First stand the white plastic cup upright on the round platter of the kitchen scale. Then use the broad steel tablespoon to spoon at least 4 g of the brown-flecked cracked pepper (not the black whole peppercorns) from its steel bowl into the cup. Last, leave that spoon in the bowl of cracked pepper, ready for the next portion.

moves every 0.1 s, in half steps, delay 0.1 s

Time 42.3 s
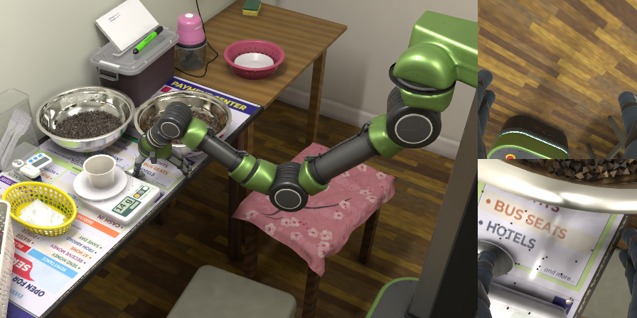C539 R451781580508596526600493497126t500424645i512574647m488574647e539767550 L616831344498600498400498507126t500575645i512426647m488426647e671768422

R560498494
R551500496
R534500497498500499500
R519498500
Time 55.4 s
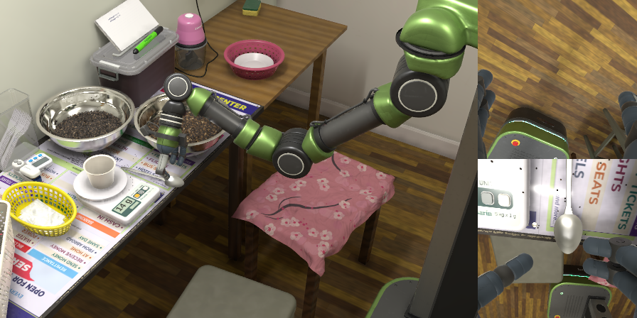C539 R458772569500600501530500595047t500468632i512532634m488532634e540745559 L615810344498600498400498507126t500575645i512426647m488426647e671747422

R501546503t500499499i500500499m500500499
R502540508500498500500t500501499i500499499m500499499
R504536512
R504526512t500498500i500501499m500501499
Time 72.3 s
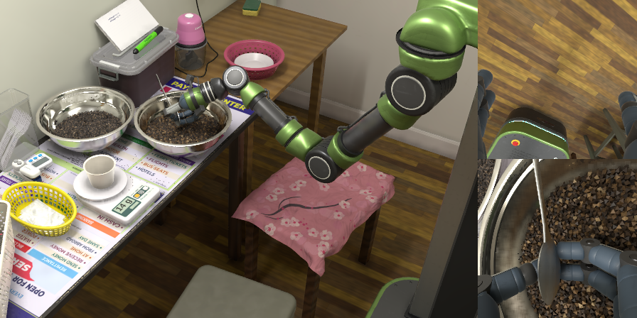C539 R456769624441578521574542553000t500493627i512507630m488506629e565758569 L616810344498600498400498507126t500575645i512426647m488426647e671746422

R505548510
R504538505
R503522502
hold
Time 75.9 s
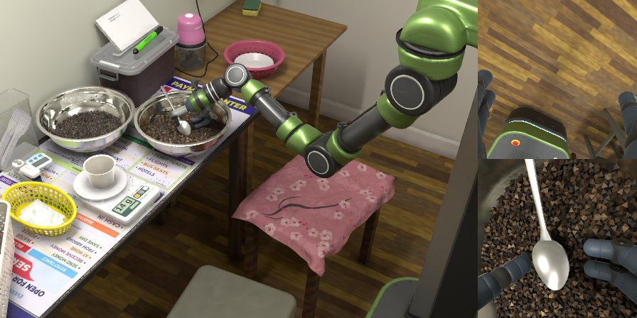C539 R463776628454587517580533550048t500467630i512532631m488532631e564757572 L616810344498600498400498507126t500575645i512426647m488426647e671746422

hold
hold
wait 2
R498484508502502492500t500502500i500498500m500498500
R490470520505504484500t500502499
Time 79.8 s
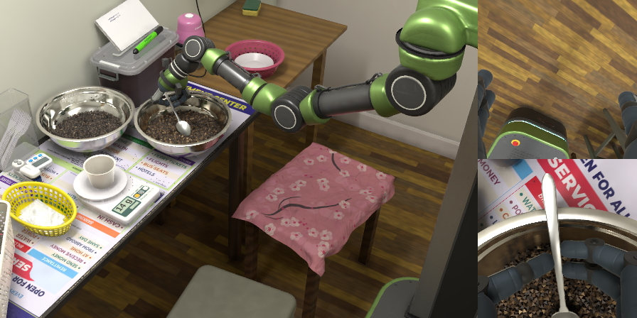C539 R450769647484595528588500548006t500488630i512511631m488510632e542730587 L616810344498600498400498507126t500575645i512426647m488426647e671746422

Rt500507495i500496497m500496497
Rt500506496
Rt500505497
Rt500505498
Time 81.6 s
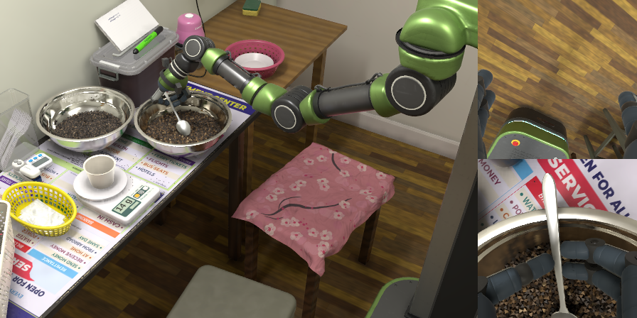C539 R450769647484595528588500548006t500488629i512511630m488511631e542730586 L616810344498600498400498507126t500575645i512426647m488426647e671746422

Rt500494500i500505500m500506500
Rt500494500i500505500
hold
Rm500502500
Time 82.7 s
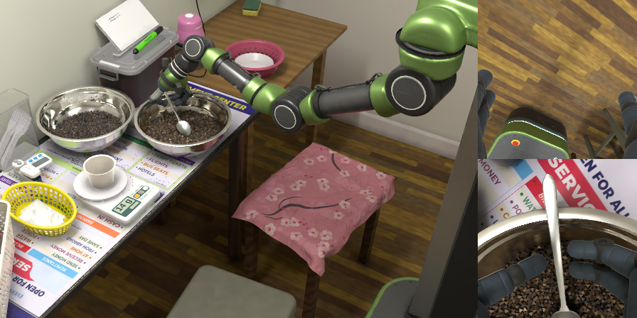C539 R450769646484595528588500548017t500482629i512517630m488516631e541730587 L616810344498600498400498507126t500575645i512426647m488426647e671746422

Rt500504500i500495500m500495500
Rt500504500i500495500m500495500
R502496501t500504500i500495500m500495500
Rt500504500i500495500m500495500
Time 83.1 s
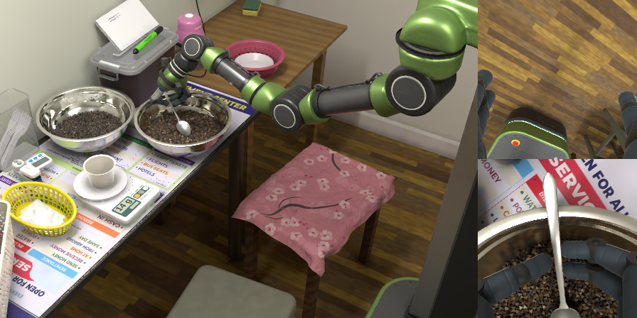C539 R450768646485595528587499549007t500487629i512511631m488511631e541729587 L616810344498600498400498507126t500575645i512426647m488426647e671746422

Rt500504500i500495500m500495500
Rt500500501i500499500m500499500
Rt500502498i500499498m500498498
Rt500503497i500498498
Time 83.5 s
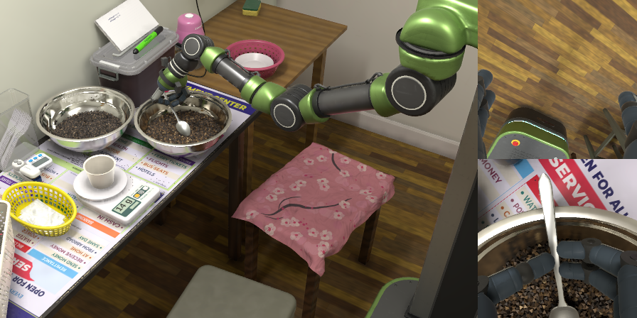C539 R450768646485595528587499549003t500489630i512508631m488508631e541729587 L616810344498600498400498507126t500575645i512426647m488426647e671746422

Rt500504497m500497498
Rt500503499
Ri500498500
Ri500497499m500497498
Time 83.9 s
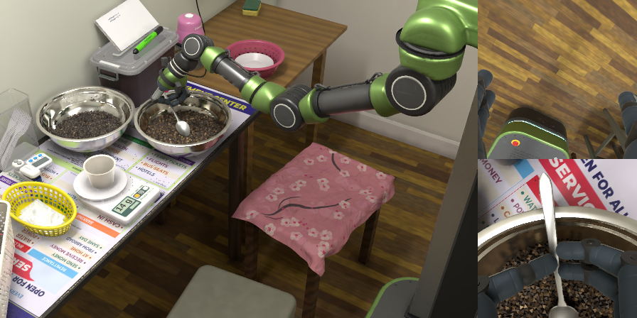C539 R450768646485595528587499549000t500491628i512507630m488507630e541729587 L616810344498600498400498507126t500575645i512426647m488426647e671746422

Rt500502499
Rt500503498m500496498
Rt500504498i500496498
Rm500495498
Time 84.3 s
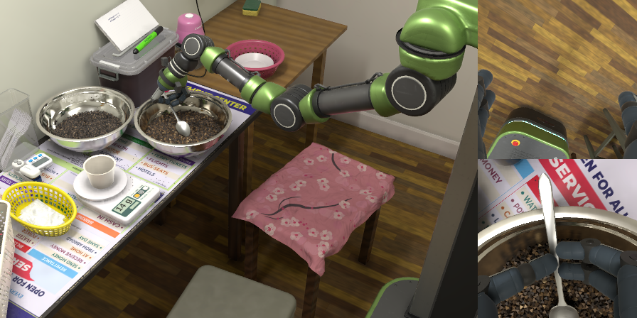C539 R450768646485595528587499549000t500492628i512507630m488507630e541729587 L616810344498600498400498507126t500575645i512426647m488426647e671746422

hold
hold
R504496500501498505500
R505490499506496513500
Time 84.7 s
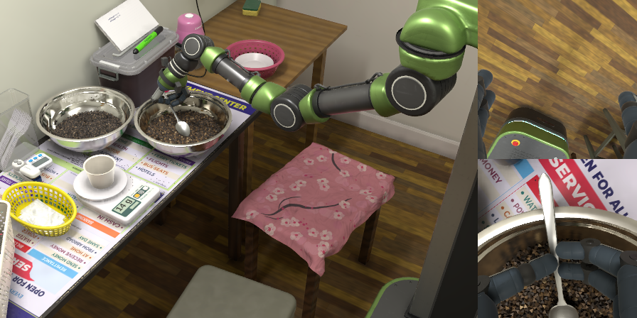C539 R450768646485595528587500549000t500491628i512507630m488507631e541730587 L616810344498600498400498507126t500575645i512426647m488426647e671746422

R507480500512492523500
R508472498517488534500
R509466496520486540500
R509464496523484542500
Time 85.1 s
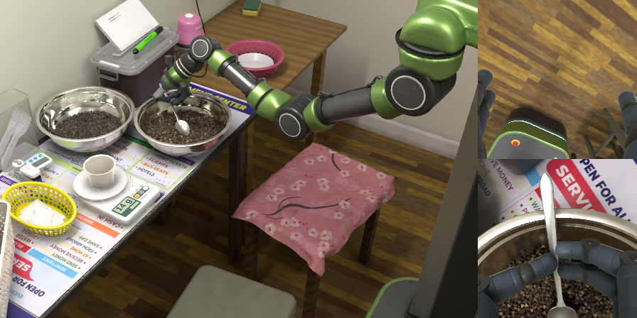C539 R451765646472590532585507553000t500491628i512507630m488507631e545735585 L615810344498600498400498507126t500575645i512426647m488426647e671746422

R510472495523486540500
R512486488518488532500
R514506485510492522500
R515522479
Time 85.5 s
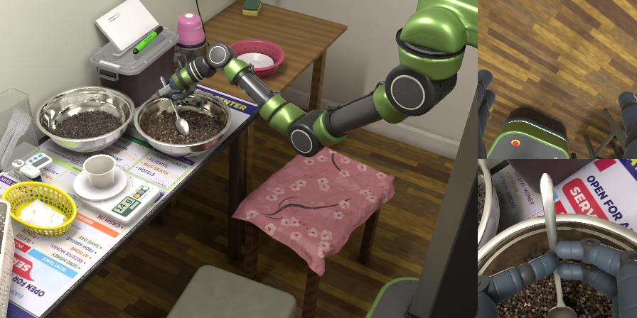C539 R452761645451578539578518561000t500491628i512507631m488507631e555747580 L616810344498600498400498507126t500575645i512426647m488426647e671746422

R515532479496498502500
R516534477489500495500
R515532479480500490500t500503499i500497498m500497498
R515532479475500487500t500502500m500498499
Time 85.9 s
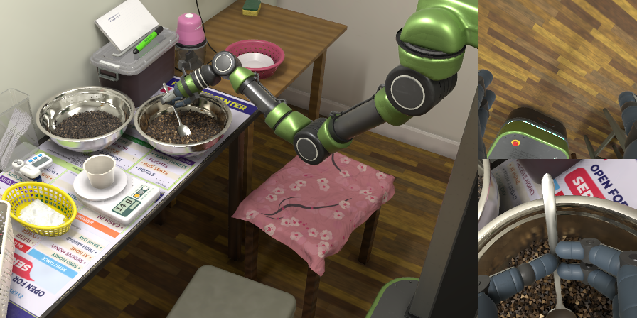C539 R453766642451579537577520561000t500491628i512507631m488507630e557750578 L616810344498600498400498507126t500575645i512426647m488426647e671746422

R515530479473500483500
R514528481473500483500
R514526481471500482500
R514526481468500483500
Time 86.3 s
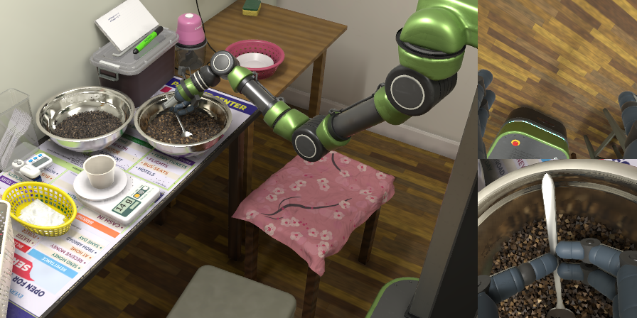C539 R456771638458587525579522558000t500491629i512507631m488507631e556748579 L616810344498600498400498507126t500575645i512426647m488426647e671746422

R514522481465500481500t500503498m500497498
R511516481461500479500
R508502486465500481500
R506484494473500483500t500505498i500496498m500495498
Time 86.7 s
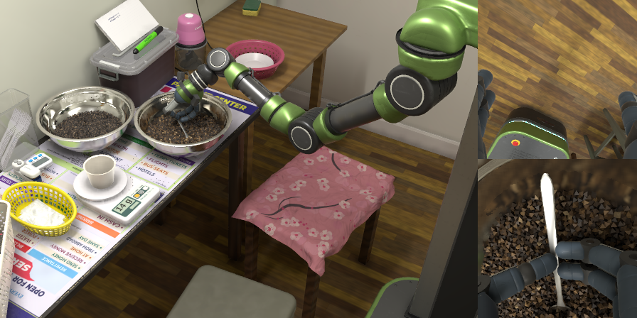C539 R457775634467594507581524553000t500491629i512507630m488507631e553744582 L616810344498600498400498507126t500575645i512426647m488426647e671746422

R503468499481500489500
R502458504488500493500
R500456507491500495500t500506496m500495497
R499454509
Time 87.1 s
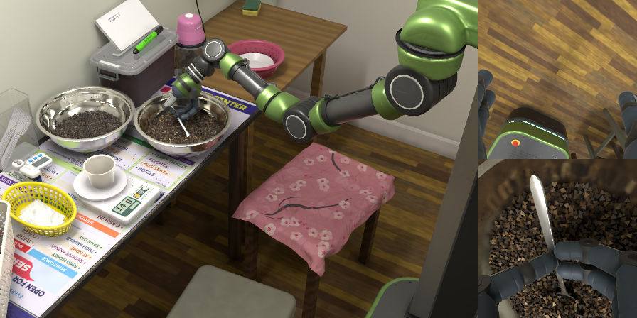C539 R458771634474596497583524551000t500491630i512506629m488507631e550738587 L616810344498600498400498507126t500575645i512426647m488426647e671746422

R495454509492500498500
R490452508489500495500
R487454511483500494500
R485458510477500491500
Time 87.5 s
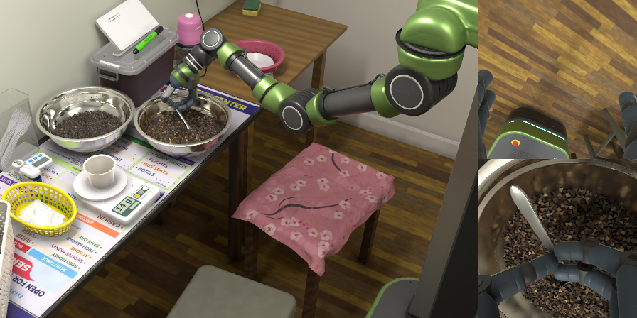C539 R457764635476597493583525549000t500492629i512506629m488503629e547734590 L616810344498600498400498507126t500575645i512426647m488426647e671746422

R486468508479500492500
R492478505
hold
hold
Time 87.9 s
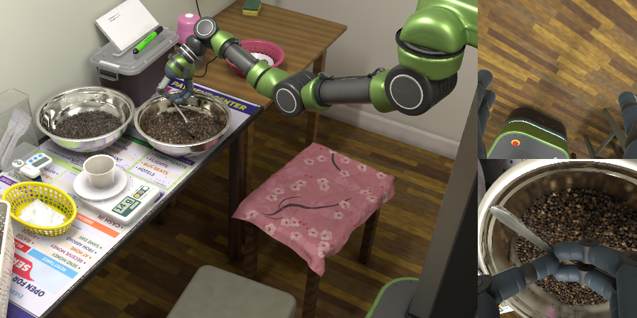C539 R454760636479596483584526547000t500493628i512506629m488503629e543723595 L615810344498600498400498507126t500575645i512426647m488426647e671746422

hold
hold
hold
hold
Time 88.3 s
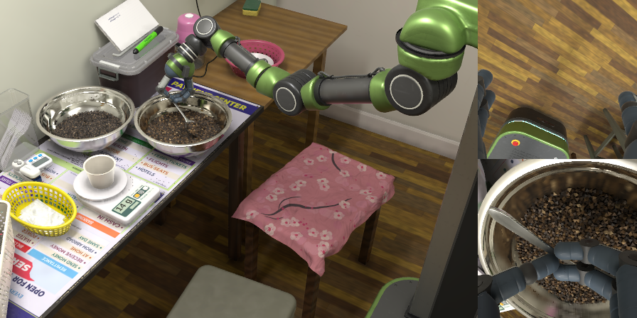C539 R454759636480596483584526547000t500493628i512506629m488503629e543723595 L616810344498600498400498507126t500575645i512426647m488426647e671746422

hold
hold
hold
hold
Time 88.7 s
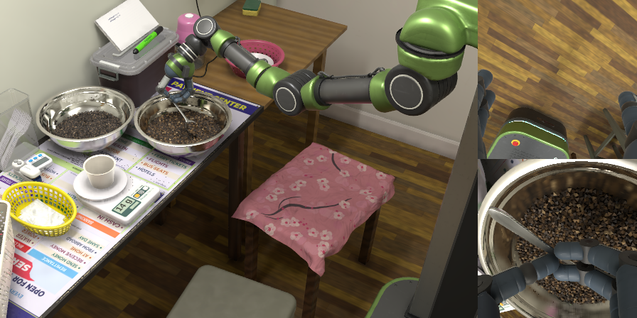C539 R454759636479596483584526547000t500493628i512506629m488503629e543723595 L616810344498600498400498507126t500575645i512426647m488426647e671746422

hold
hold
hold
hold
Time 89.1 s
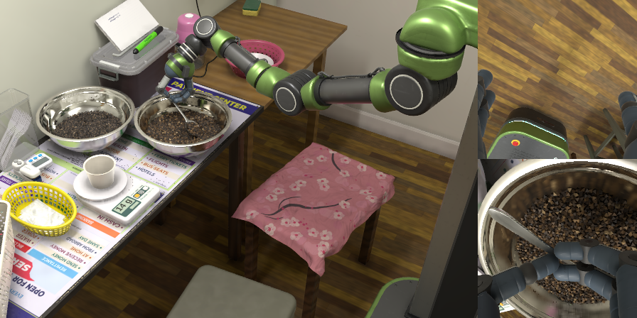C539 R454759636479596483584526547000t500493628i512506629m488503629e543723595 L616810344498600498400498507126t500575645i512426647m488426647e671746422

hold
hold
hold
hold
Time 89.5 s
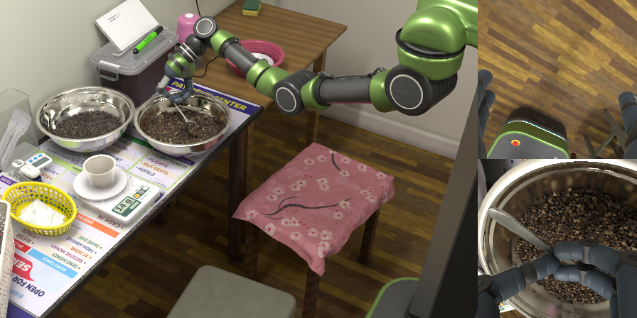C539 R454760636479596483584526547000t500493628i512506629m488503629e543723595 L616810344498600498400498507126t500575645i512426647m488426647e671746422

hold
Rt500505496i500497500m500498499
hold
hold
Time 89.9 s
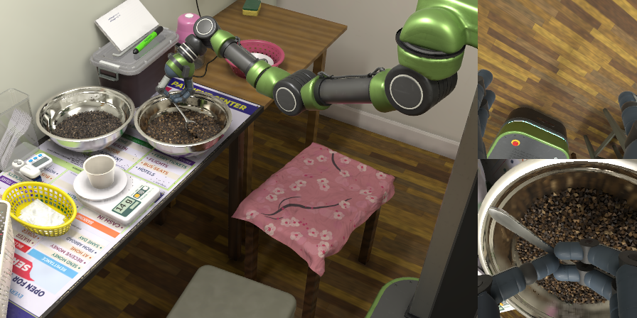C539 R454759636479596483584526547000t500493628i512506630m488503629e543723595 L616810344498600498400498507126t500575645i512426647m488426647e671746422

hold
hold
hold
hold
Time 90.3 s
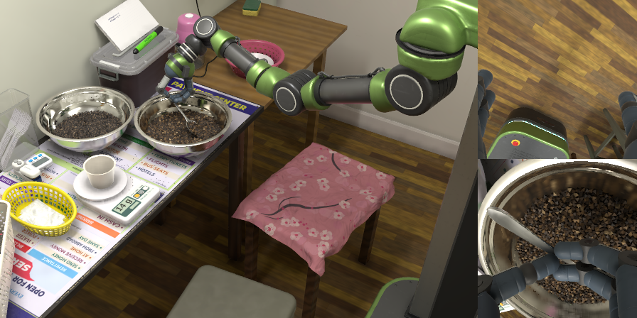C539 R454759636479596483584526547000t500493628i512506630m488502629e543723595 L616810344498600498400498507126t500575645i512426647m488426647e671746422

hold
hold
hold
hold
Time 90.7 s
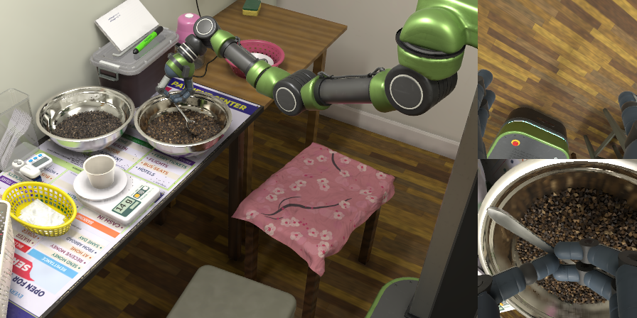C539 R454759636479596483584526547000t500493628i512506630m488502629e543723595 L616810344498600498400498507126t500575645i512426647m488426647e671746422

hold
hold
hold
hold
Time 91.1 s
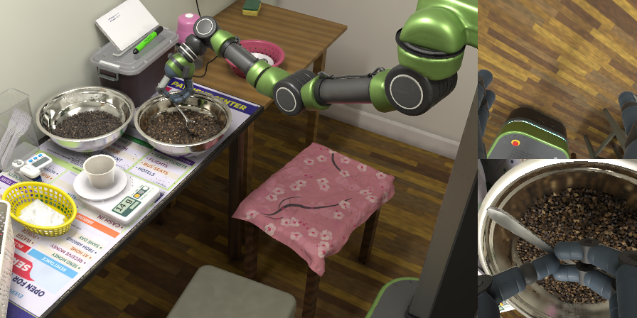C539 R454759636479596483584526547000t500493628i512506630m488502629e543723595 L616810344498600498400498507126t500575645i512426647m488426647e671746422

hold
hold
hold
hold
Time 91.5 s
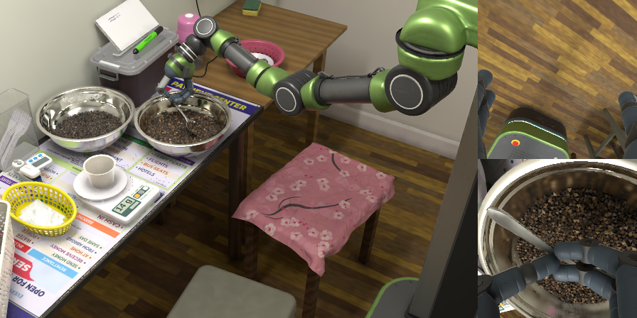C539 R454759636479596483584526547000t500493628i512506630m488502629e543723595 L616810344498600498400498507126t500575645i512426647m488426647e671746422

R496502507508500495500
R492506514513502489500
R485510521521504485500
R483514525526506481500
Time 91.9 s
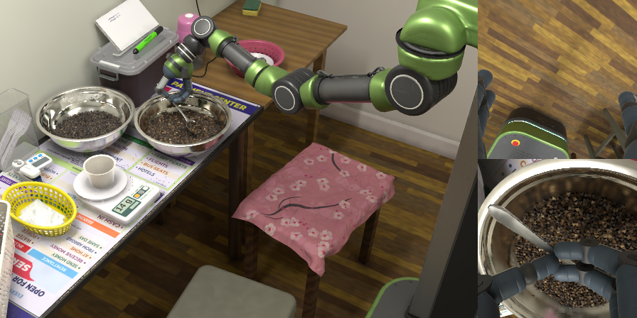C539 R453760637482598487585522547000t500493628i512506630m488502629e542721595 L616810344498600498400498507126t500575645i512426647m488426647e671746422

R483516525525504482500
R484516523522504483500
R488518521518504485500
R489518519517504487500
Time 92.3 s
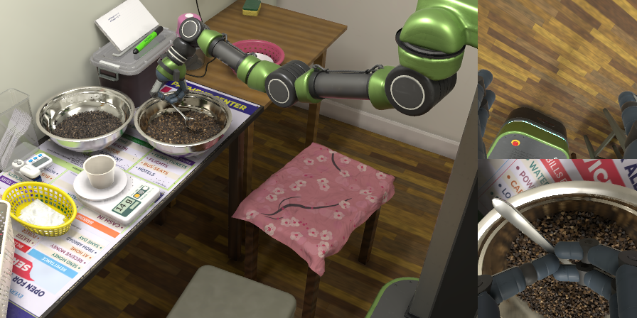C539 R451763641492600500588507547000t500493628i512506630m488502629e537715594 L615810344498600498400498507126t500575645i512426647m488426647e671746422

R491520515516502489500
R492518514515502490500t500504497i500496498
R497512510
hold
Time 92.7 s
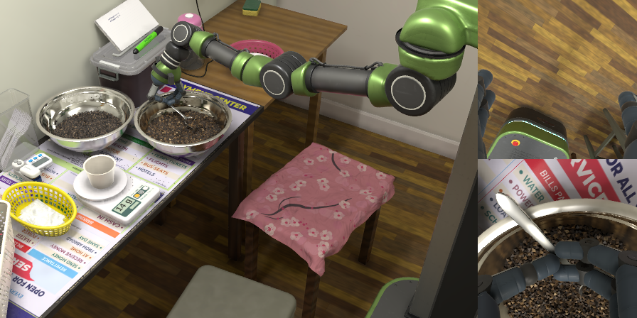C539 R449767644499600509589497546000t500493627i512506631m488502629e533708594 L615810344498600498400498507126t500575645i512426647m488426647e671746422

R501500503
hold
hold
hold
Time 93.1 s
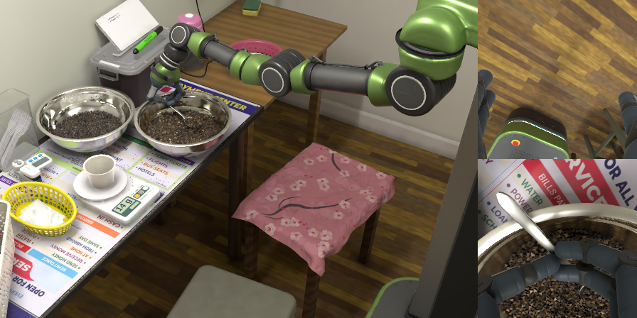C539 R449767644499600510589496546000t500493627i512506631m488502629e533707594 L616810344498600498400498507126t500575645i512426647m488426647e671746422

hold
hold
Rt500504498i500495497
hold
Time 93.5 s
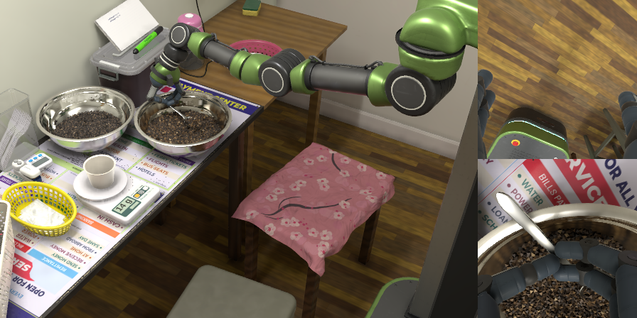C539 R448767644499600510589497546000t500493627i512506631m488502629e533707594 L616810344498600498400498507126t500575645i512426647m488426647e671746422

hold
hold
hold
Rt500502499i500497498m500499500
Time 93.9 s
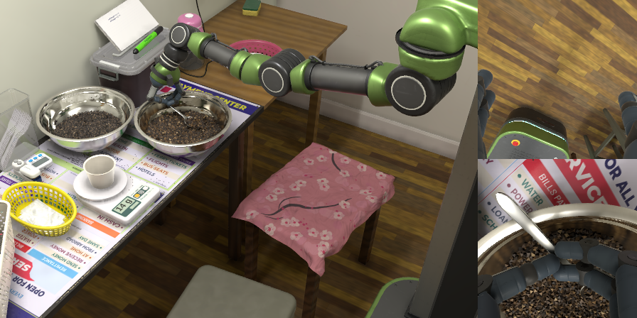C539 R448767644499600510589497546000t500494628i512506631m488502629e533707594 L616810344498600498400498507126t500575645i512426647m488426647e671746422

Rt500501500i500499500m500499500
Rt500499500i500501500m500501500
Rt500497500i500503500m500503500
Rt500496500i500505500m500504500
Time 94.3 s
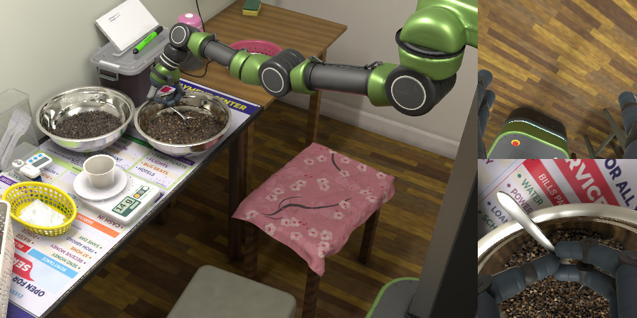C539 R449767644499600510589497546000t500492628i512507631m488503629e533707594 L616810344498600498400498507126t500575645i512426647m488426647e671746422

Rt500493500i500507500m500509500
Rt500485501i500514500m500517501
Rt500488501m500515501
Rt500492501m500511501
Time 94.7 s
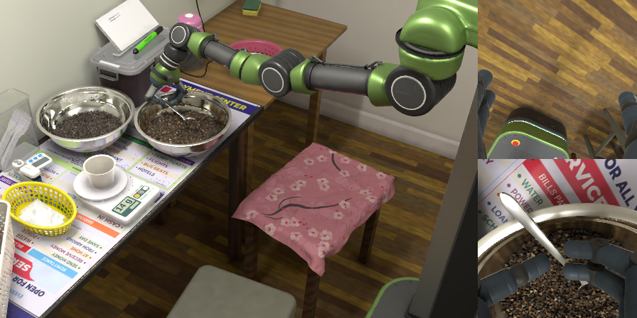C539 R449767644499600510589497546022t500479629i512519631m488518630e533707594 L616810344498600498400498507126t500575645i512426647m488426647e671746422

Rm500505501
hold
Rt500499500
hold
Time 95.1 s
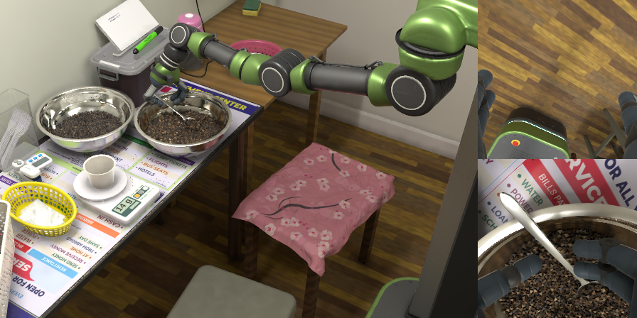C539 R449767644499600510589497546029t500477629i512523631m488522630e533707594 L616810344498600498400498507126t500575645i512426647m488426647e671746422

hold
R503498499502498501500
R503498499502492504500
R503498499506482506500
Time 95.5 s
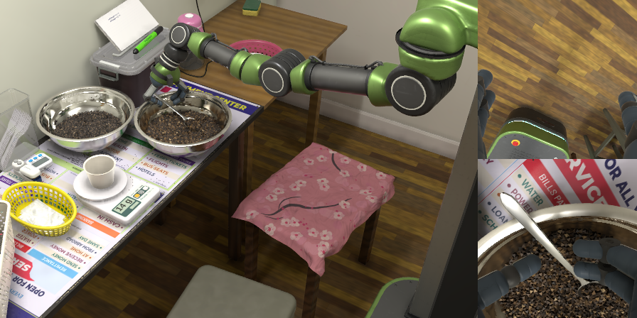C539 R448767644498599510588497547029t500476629i512523631m488522631e533708593 L616810344498600498400498507126t500575645i512426647m488426647e671746422

R503498499506474509500
R503496502508468510500
R503498502509464512500
R503498502511462513500
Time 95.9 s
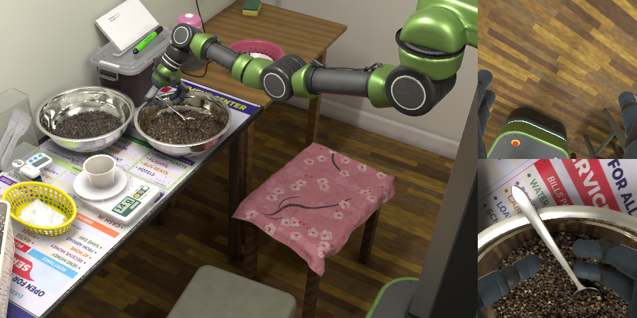C539 R448767644493599513582498557029t500476629i512523631m488522631e534710593 L616810344498600498400498507126t500575645i512426647m488426647e671746422

R503498502511462513500
R503500502511464513500
R502498501509464512500
R502498501509466512500
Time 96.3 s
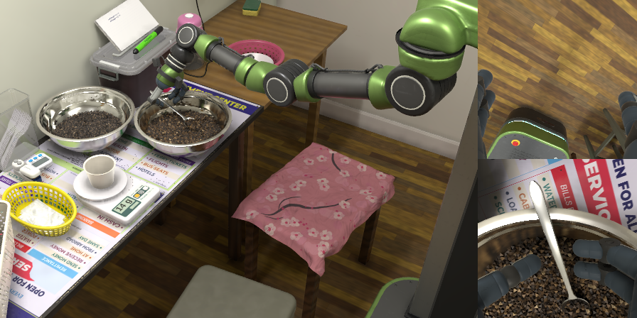C539 R448767645482597517567500574029t500476629i512523631m488522631e536715593 L616810344498600498400498507126t500575645i512426647m488426647e671746422

R502498501508470510500
R503498502506476509500
hold
hold
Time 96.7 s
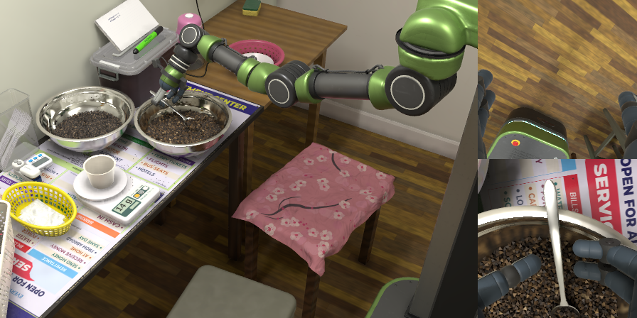C539 R448767645475595517555500583029t500476629i512523631m488522631e537716594 L616810344498600498400498507126t500575645i512426647m488426647e671746422

hold
R503498499
hold
hold
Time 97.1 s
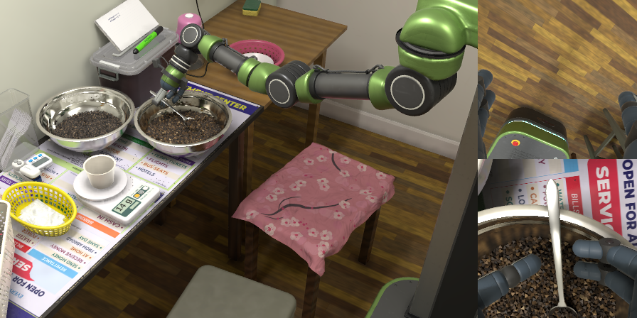C539 R448767645474595517555500584029t500476629i512523631m488522631e538716594 L616810344498600498400498507126t500575645i512426647m488426647e671746422

hold
hold
hold
hold
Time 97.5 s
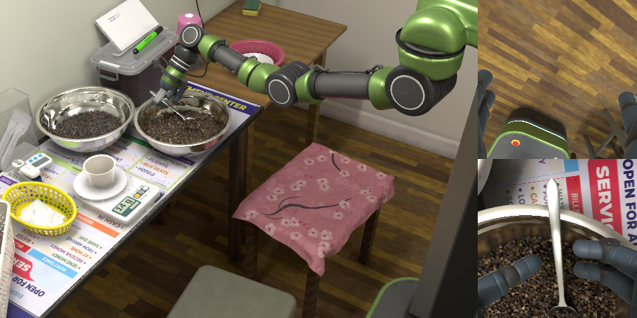C539 R448767645474595517555500584029t500476629i512523631m488522631e538716594 L616810344498600498400498507126t500575645i512426647m488426647e671746422

Rt500504500i500495500m500496500
Rt500505500m500495500
Rt500505500i500495500m500495500
Rt500501500i500499500m500499500
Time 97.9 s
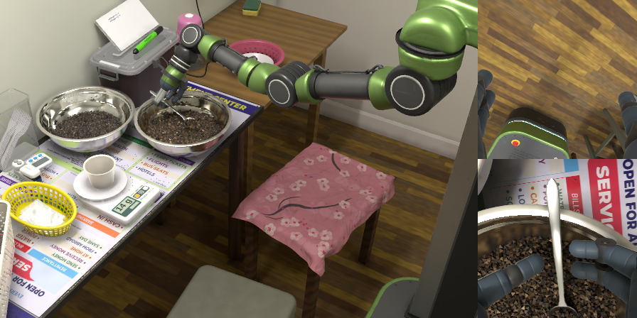C539 R448767645474595517555500584022t500480629i512519631m488519631e538716594 L616810344498600498400498507126t500575645i512426647m488426647e671746422

Rt500503499i500497499m500498499
Rt500501500i500499500m500499500
Rt500503499i500497499m500497499
R507504497502502504500t500499500i500500501m500501500
R513510494505506508500t500500501i500501500m500500501
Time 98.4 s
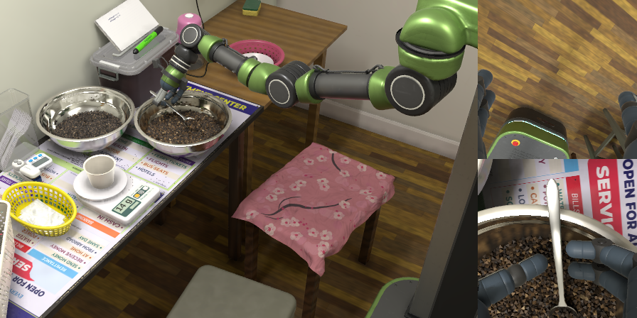C539 R448767645474595517555500584017t500482629i512516630m488517630e538716594 L616810344498600498400498507126t500575645i512426647m488426647e671746422

Ri500501500m500500501
R510506495
hold
hold
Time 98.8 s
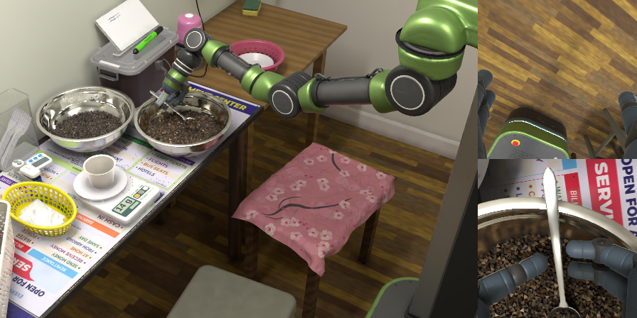C539 R449769644472594519557500582017t500482630i512517631m488517631e540723592 L616810344498600498400498507126t500575645i512426647m488426647e671746422

hold
hold
hold
hold
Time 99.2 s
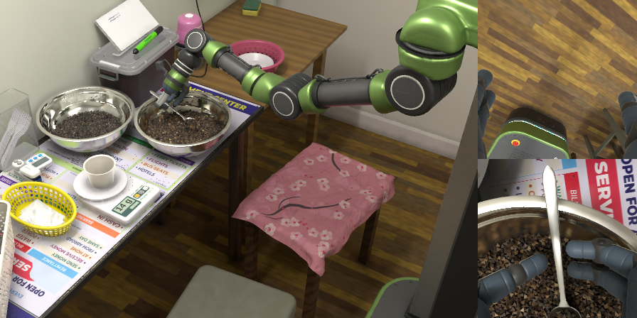C539 R449769644472594520557500582017t500482630i512517631m488516631e540723592 L616810344498600498400498507126t500575645i512426647m488426647e671746422

hold
hold
Rt500505500i500495500m500495500
hold
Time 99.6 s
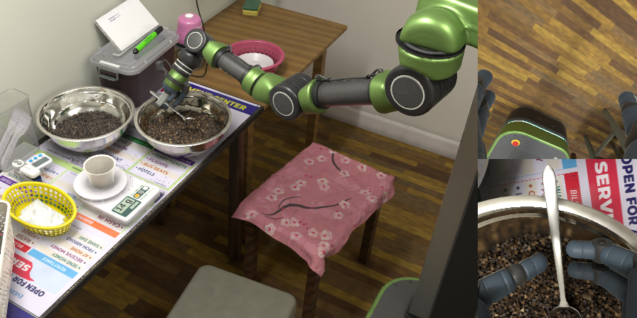C539 R449769644472594520557500582017t500483630i512517631m488516631e540723592 L616810344498600498400498507126t500575645i512426647m488426647e671746422

Rt500505500i500495500m500495500
Rt500505500i500495500m500495500
Rt500505500i500495500m500495500
Rt500505500i500495500m500495500
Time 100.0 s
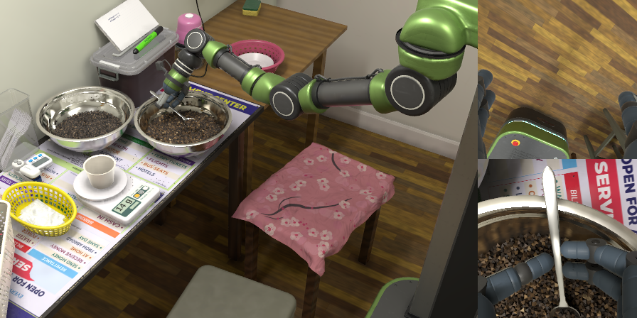C539 R449769644472594520557500582004t500489630i512510631m488510631e540723592 L616810344498600498400498507126t500575645i512426647m488426647e671746422

Rt500501499i500499499m500499499
Rt500503497i500498498m500498498
hold
Rt500504497m500497498
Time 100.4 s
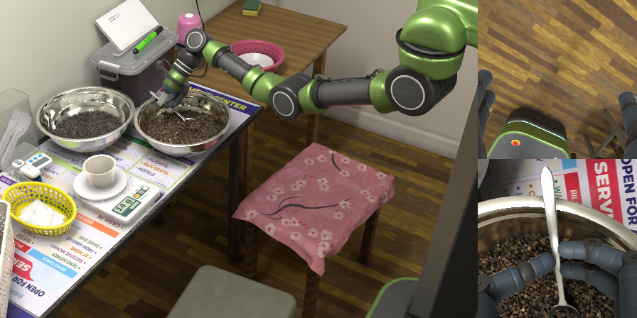C539 R449769644472594520557500582002t500490630i512509631m488509631e540723592 L616810344498600498400498507126t500575645i512426647m488426647e671746422

Rt500504498i500497499
hold
Rm500497499
Rt500503499
